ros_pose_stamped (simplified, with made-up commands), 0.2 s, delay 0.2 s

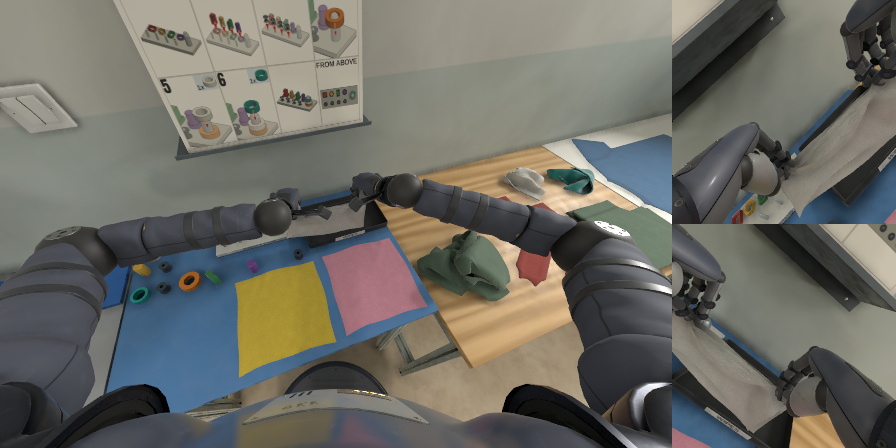R 596 -66 170, 22 12 -97, 88 40 25, 0, tips 16 46 122, 20 58 126, 4 54 126, -12 49 121, -28 51 109. L 556 118 156, 24 1 -97, -97 -6 -24, 0, tips 12 -44 121, 22 -51 126, 3 -56 126, -13 -47 122, -28 -49 109. Base. Head 0 52. Camera 125 0 659, 62 0 -79, 0 -100 0
right_pose: {position: {x: 0.5957, y: -0.0658, z: 0.1698}, orientation: {x: 0.538, y: 0.834, z: 0.108, w: 0.061}}
right_gripper: {position: 0.0000}
right_thumb: {thumb_x: 0.0163, thumb_y: 0.0459, thumb_z: 0.1219}
right_index: {index_x: 0.0201, index_y: 0.0578, index_z: 0.1261}
right_middle: {middle_x: 0.0042, middle_y: 0.0542, middle_z: 0.1255}
right_ring: {ring_x: -0.0124, ring_y: 0.0487, ring_z: 0.1213}
right_little: {little_x: -0.0276, little_y: 0.0514, little_z: 0.1093}
left_pose: {position: {x: 0.5561, y: 0.1175, z: 0.1563}, orientation: {x: -0.723, y: 0.680, z: -0.084, w: 0.089}}
left_gripper: {position: 0.0000}
left_thumb: {thumb_x: 0.0119, thumb_y: -0.0442, thumb_z: 0.1212}
left_index: {index_x: 0.0218, index_y: -0.0508, index_z: 0.1257}
left_middle: {middle_x: 0.0033, middle_y: -0.0563, middle_z: 0.1261}
left_ring: {ring_x: -0.0125, ring_y: -0.0471, ring_z: 0.1221}
left_little: {little_x: -0.0276, little_y: -0.0489, little_z: 0.1094}
base: {forward: 0.0000, left: 0.0000, turn_left: 0.000}
head: {pan: 0.000, tilt: 0.907}

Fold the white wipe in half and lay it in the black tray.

right_pose: {position: {x: 0.6288, y: -0.0976, z: 0.1690}, orientation: {x: 0.505, y: 0.848, z: 0.137, w: 0.085}}
right_gripper: {position: 0.0003}
right_thumb: {thumb_x: 0.0186, thumb_y: 0.0683, thumb_z: 0.1101}
right_index: {index_x: 0.0198, index_y: 0.0393, index_z: 0.1187}
right_middle: {middle_x: 0.0047, middle_y: 0.0455, middle_z: 0.1214}
right_ring: {ring_x: -0.0124, ring_y: 0.0486, ring_z: 0.1213}
right_little: {little_x: -0.0275, little_y: 0.0515, little_z: 0.1093}
left_pose: {position: {x: 0.5808, y: 0.0841, z: 0.1549}, orientation: {x: -0.741, y: 0.652, z: -0.102, w: 0.122}}
left_thumb: {thumb_x: 0.0177, thumb_y: -0.0657, thumb_z: 0.1107}
left_index: {index_x: 0.0197, index_y: -0.0331, index_z: 0.1177}
left_middle: {middle_x: 0.0048, middle_y: -0.0461, middle_z: 0.1206}
left_ring: {ring_x: -0.0125, ring_y: -0.0468, ring_z: 0.1220}
left_little: {little_x: -0.0279, little_y: -0.0487, little_z: 0.1094}
head: {pan: 0.001, tilt: 0.907}
